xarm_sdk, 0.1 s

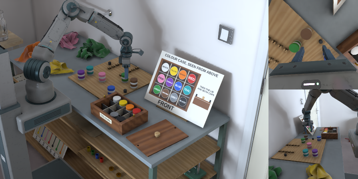R 585 -88 895, 0 0 -100, -66 -75 1, 62. Base. Camera -776 -1735 2108, 56 64 -53, 76 -65 0
arm.set_servo_cartesian([584.8, -88.4, 894.8, 179.7, 0.0, -41.5])
arm.set_gripper_position(477)
base.move(0.0, 0.0, 0.0)

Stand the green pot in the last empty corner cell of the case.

arm.set_servo_cartesian([615.2, -47.0, 892.7, 179.7, 0.0, -43.0])
